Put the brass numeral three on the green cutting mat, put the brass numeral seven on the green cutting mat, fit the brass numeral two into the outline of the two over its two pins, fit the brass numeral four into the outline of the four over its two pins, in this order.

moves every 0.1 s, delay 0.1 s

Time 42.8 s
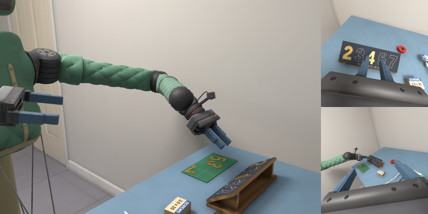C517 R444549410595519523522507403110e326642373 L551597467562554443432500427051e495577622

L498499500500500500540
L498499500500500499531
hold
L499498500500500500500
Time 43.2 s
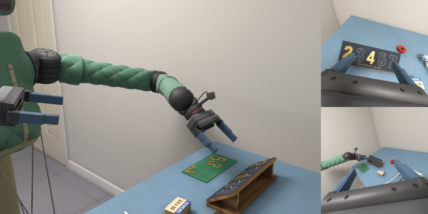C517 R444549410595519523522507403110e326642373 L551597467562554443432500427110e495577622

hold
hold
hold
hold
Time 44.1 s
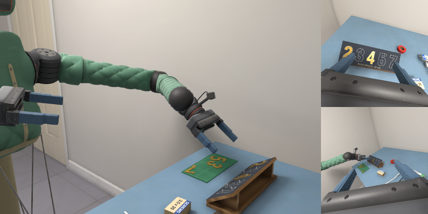C517 R444549410595519523522507403110e326642373 L551597467562554443432500427110e495577622

done
